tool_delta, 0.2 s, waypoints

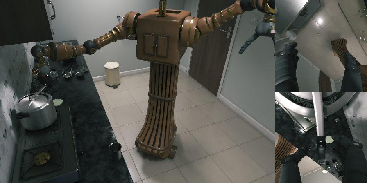R -612 670 1141, -6 99 12, -99 -8 14, 58, tips 0 -39 145, 23 37 146, 0 37 147, -23 37 146. L 565 356 870, 0 100 0, -91 0 41, 126, tips 0 76 145, 23 -74 147, 0 -74 147, -23 -74 147. Camera 983, 0 55 84, 100 1 0

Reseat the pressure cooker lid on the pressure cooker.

R499500501500500500494t500505500i500495500m500495500r500495500 L501500500
